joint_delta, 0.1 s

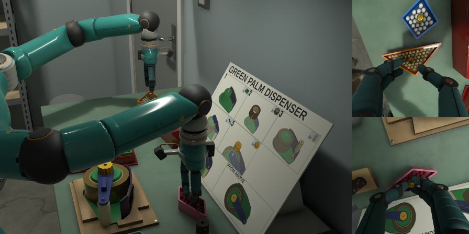R joints 118 63 -75 67 101 -94 -62, 638 -253 51, 0 7 -100, -6 100 7, 3, tips 0 -12 145, 12 9 147, -12 8 146. L joints 113 80 -66 82 -86 104 -58, 570 375 85, 0 8 -100, 5 -100 -8, 30, tips 0 24 146, 12 -23 147, -12 -23 147. Torso joints 348. Base. Camera 535 -1021 603, 8 90 -42, 100 -9 -1

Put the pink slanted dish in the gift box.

R517499507501503480519497t500505498i500495498m500497499 L500501500500500500500501t500500500i500500500m500500500 B500500500
